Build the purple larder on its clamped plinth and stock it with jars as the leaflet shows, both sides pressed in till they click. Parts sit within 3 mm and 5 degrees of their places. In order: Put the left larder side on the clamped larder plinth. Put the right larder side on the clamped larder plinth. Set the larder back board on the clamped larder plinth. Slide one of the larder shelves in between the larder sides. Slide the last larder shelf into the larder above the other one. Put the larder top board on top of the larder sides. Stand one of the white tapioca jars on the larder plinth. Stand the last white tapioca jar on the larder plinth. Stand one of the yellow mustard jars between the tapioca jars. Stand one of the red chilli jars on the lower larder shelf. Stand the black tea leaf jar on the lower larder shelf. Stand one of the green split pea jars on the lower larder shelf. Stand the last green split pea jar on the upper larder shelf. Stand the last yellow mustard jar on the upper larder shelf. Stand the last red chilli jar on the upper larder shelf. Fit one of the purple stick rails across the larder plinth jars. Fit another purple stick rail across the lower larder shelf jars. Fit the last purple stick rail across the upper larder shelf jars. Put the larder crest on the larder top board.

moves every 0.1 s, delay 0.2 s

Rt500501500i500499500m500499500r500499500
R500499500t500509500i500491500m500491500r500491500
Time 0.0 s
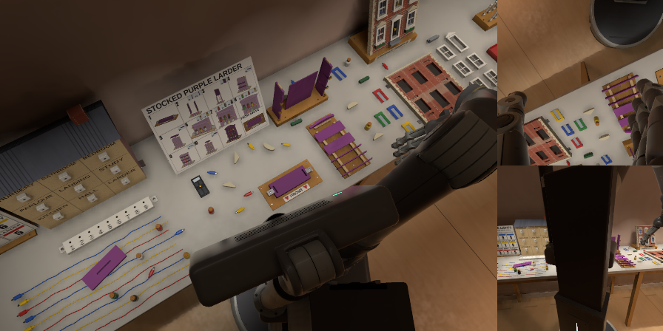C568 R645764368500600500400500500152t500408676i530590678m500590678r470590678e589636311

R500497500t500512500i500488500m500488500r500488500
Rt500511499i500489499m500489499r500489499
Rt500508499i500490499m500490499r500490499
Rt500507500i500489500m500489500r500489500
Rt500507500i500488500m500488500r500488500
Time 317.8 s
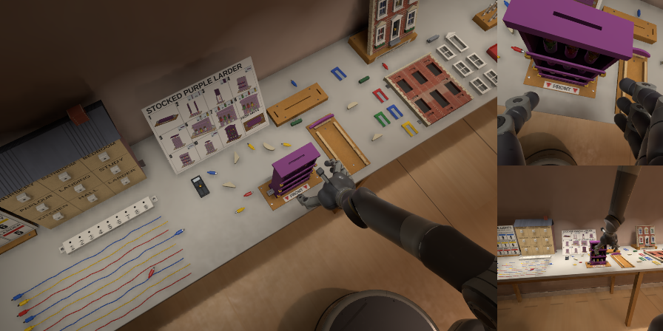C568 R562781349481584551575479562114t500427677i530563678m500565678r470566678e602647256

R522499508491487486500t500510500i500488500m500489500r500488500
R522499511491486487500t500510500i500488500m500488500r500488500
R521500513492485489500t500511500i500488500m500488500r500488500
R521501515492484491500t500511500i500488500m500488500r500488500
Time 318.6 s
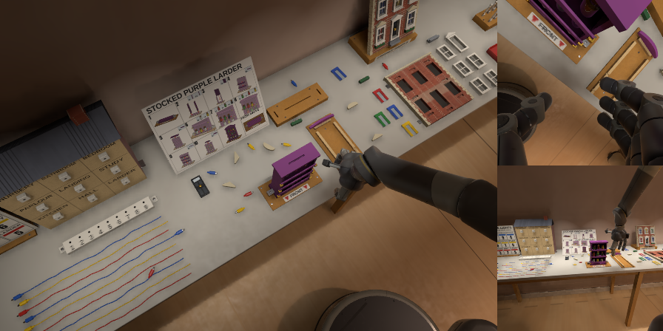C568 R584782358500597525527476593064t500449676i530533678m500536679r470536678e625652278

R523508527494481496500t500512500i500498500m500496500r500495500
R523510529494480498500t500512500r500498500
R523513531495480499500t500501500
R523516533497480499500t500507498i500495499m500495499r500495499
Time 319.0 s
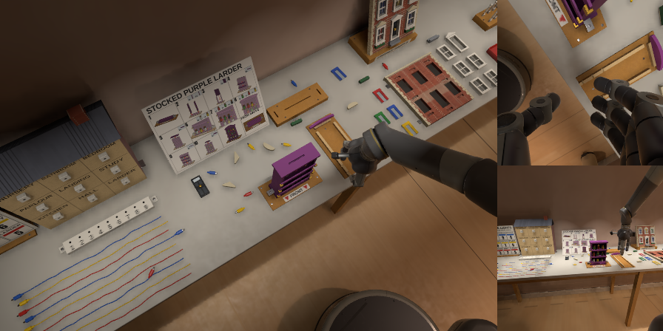C568 R594785369501599514497486599043t500462676i530527678m500527678r470528678e634662289

R523518533498480500500t500504500i500499500m500500499r500499500
R522519531499480501500t500505500m500501500
R519518527500483501500t500504500i500502500m500502500r500502500
R515515522500488501500t500506498i500498499m500497499r500498499
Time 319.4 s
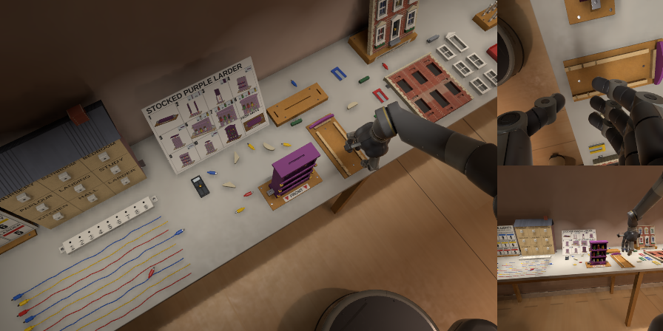C568 R604792383499600509466491594034t500468675i530525678m500525678r470525678e641676300

R509510515501492501500t500502500i500501500m500501500r500501500
R506506508501495500500m500501500
R503502504
R501501501
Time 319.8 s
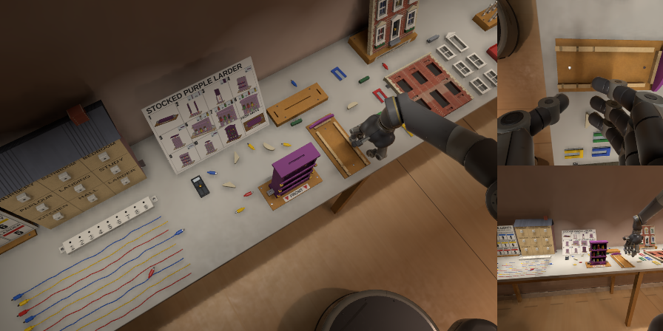C568 R610798391496600508451491587029t500472675i530525677m500525677r470525678e644683304

hold
hold
B501500500
B508500500
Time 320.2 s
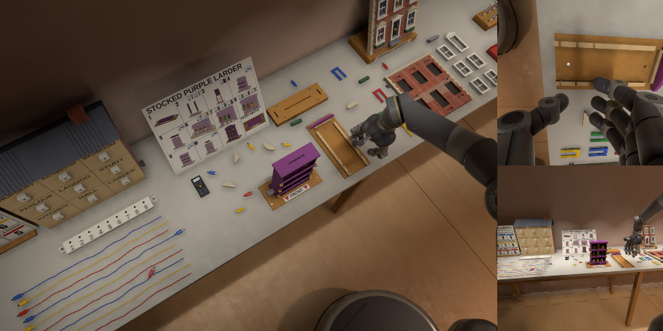C568 R611798392496600508450491586032t500471676i530526678m500526678r470526678e645684304

B520500500
R498502501500499500500 B534500500
R498502501 B545500500
B554500500
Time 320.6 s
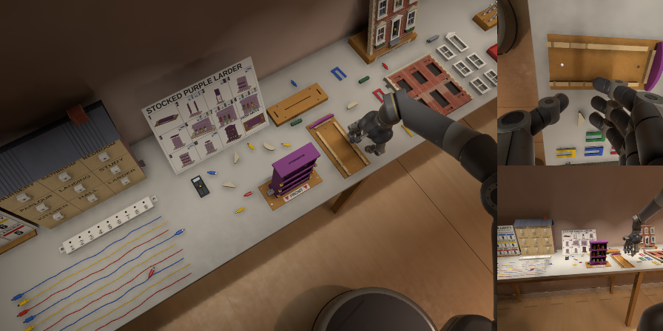C568 R607798396496600509450490586032t500471676i530526678m500526678r470526678e642684307

B558500499
B558500499
B554500500
B547500500
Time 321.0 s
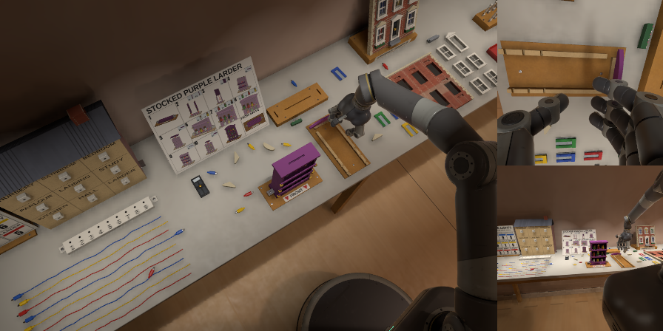C568 R591798415496600509449490586032t500471676i530526678m500526678r470526678e627684324

B536500499
B524500500
hold
hold
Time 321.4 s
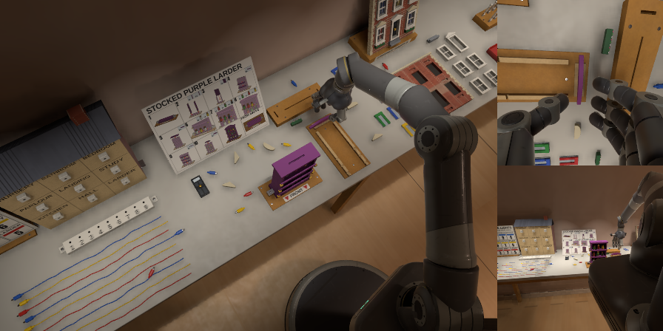C568 R579799429496600508449491586032t500471676i530526678m500526678r470526678e613684340

hold
hold
hold
hold
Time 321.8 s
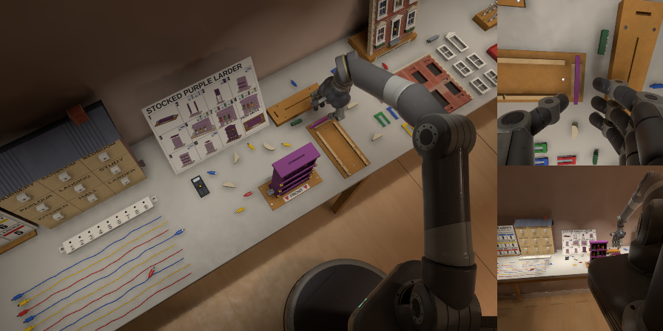C568 R578798430496600509449490586032t500471676i530526678m500526678r470526678e612684341

hold
R500507500
R499516500
R499523500
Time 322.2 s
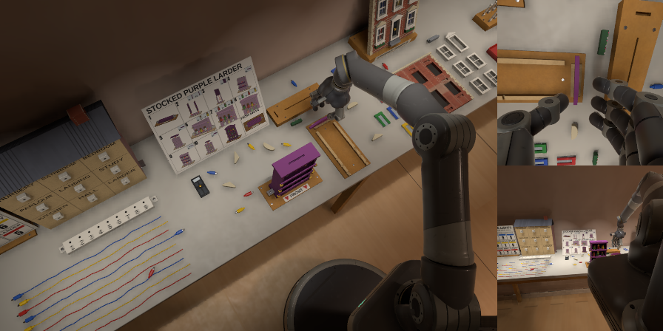C568 R578799430496600509449490586032t500471676i530526678m500526678r470526678e612684341

R499526500
R500524499
R500519500
R501515500
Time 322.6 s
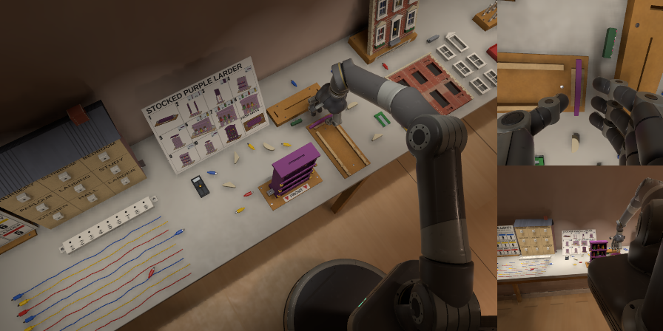C568 R578809429496600508449491586032t500471676i530526678m500526678r470526678e611689344

R500513500
R500508500
hold
hold
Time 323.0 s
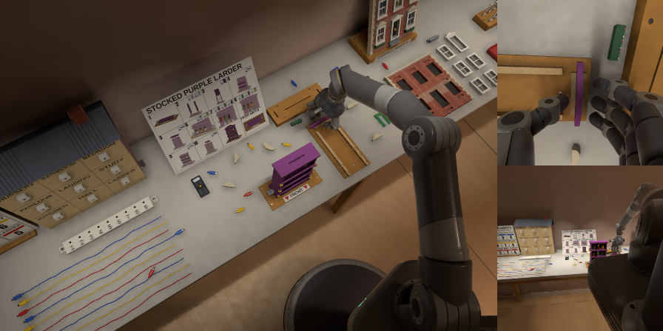C568 R578816429496600508449491586032t500471676i530526678m500526678r470526678e610694345

hold
Rt500504500i500496500m500497500r500496500
Ri500495500m500496500r500495500
Rt500505500
Rt500505500i500495500m500496500r500495500
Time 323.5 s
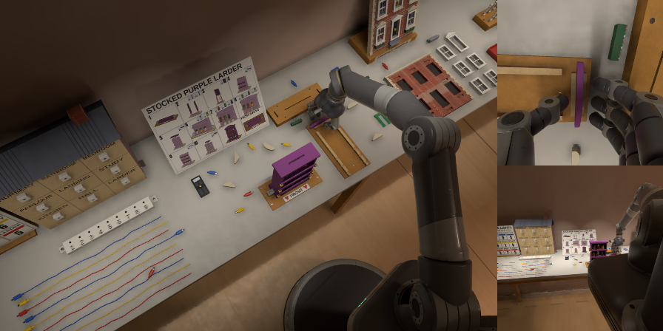C568 R578816430496600508449491586031t500472676i530526678m500526678r470526678e610694345

Rt500504500i500495500m500496500r500495500
Rt500504500i500495500m500496500r500495500
Rt500504500i500495500m500496500r500495500
Rt500504500i500495500m500496500r500495500
